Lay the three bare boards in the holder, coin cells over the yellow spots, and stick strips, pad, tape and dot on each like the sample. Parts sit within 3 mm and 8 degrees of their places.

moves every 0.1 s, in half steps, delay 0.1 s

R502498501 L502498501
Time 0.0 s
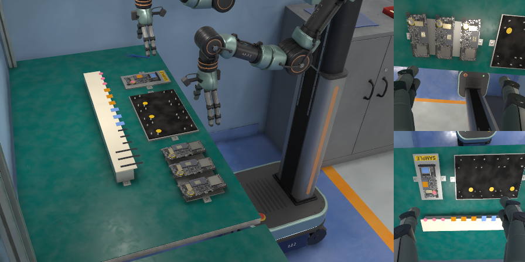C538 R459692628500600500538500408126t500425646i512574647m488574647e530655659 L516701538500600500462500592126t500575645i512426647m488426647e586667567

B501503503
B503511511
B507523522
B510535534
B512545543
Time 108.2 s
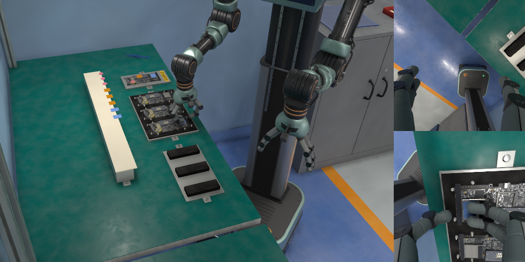C538 R501748585506600503407506464022t500480630i512519631m488519631e536673652 L572701483500600500413500549126t500575645i512426647m488426647e609667548

R502506501
R502504501
hold
hold
Ri500500501
hold
Rm500501501
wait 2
R494488500500492500500t500498500i500503502m500504502
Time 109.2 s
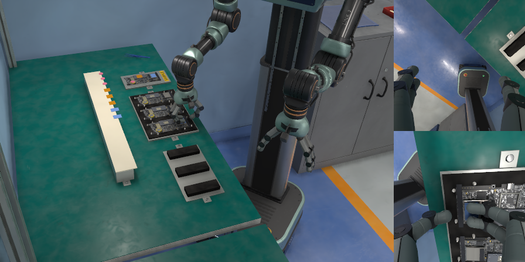C538 R501749585506600502407506464021t500480630i512518630m488518630e536673652 L572701483500600500413500549126t500575645i512426647m488426647e609667548

R479476499500480500500
R447468495498460500500i500502501m500503501
R419472491498442500500i500501499m500500499
R400476488496430501500i500500499
R398478489496428501500
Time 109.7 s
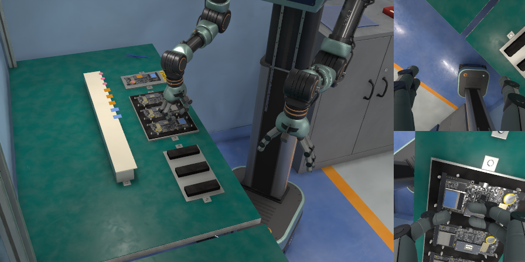C538 R489743584505600503423506436026t500478630i512521631m488521631e526674652 L572701483500600500413500549126t500575645i512426647m488426647e609667548

R396478489496428501500
R396480489496428501500
R398480489496428501500
R396482487496426501500
R398488487496428501500
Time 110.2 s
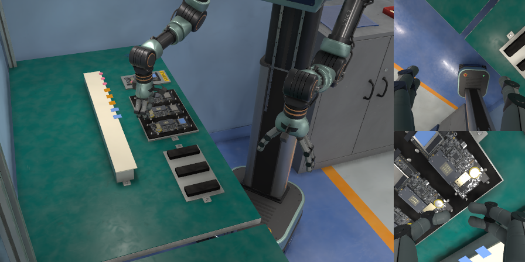C538 R462738580503600502477503403026t500478630i512521631m488521631e502670647 L572701483500600500413500549126t500575645i512426647m488426647e609667548

R398492489494428501500
R411498490494436501500
R426506494497448503500
R458512496499468502500
R481516499499482502500
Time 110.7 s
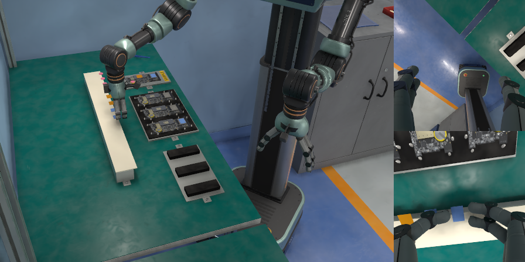C538 R438739577502600500531499405026t500478630i512521631m488521631e488665638 L572701483500600500413500549126t500575645i512426647m488426647e610667549

hold
R502502500500498500500
R502498501
hold
hold
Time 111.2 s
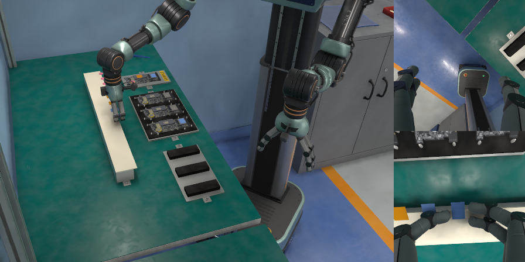C538 R437741576502600500536499407026t500478630i512521631m488521631e487664636 L572701483500600500413500549126t500575645i512426647m488426647e610667549

hold
R502500501
R504504501
R504506499500500502500
hold
hold
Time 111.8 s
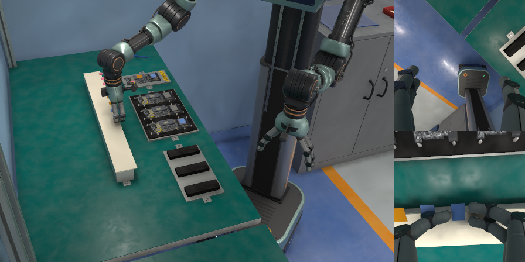C538 R437742576501600500536499407025t500478629i512521631m488520630e487664635 L572701483500600500413500549126t500575645i512426647m488426647e609667549

hold
Rt500505500i500495499m500495500
hold
Ri500495500
Rt500498500i500495500m500496500
Ri500496500m500496500
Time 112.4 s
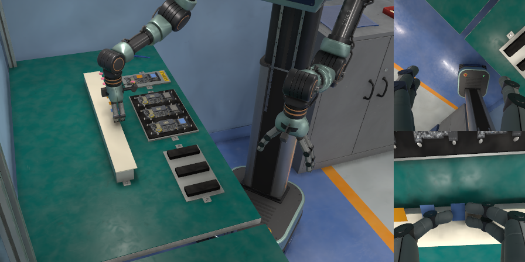C538 R437742576501600500536500407017t500482629i512516630m488516630e487664635 L572701483500600500413500549126t500575645i512426647m488426647e609667549

R502498501i500495500m500496500
Ri500495500m500496500
Ri500500501m500499501
R501500504t500503500i500499499m500499500
Rt500505500i500499499
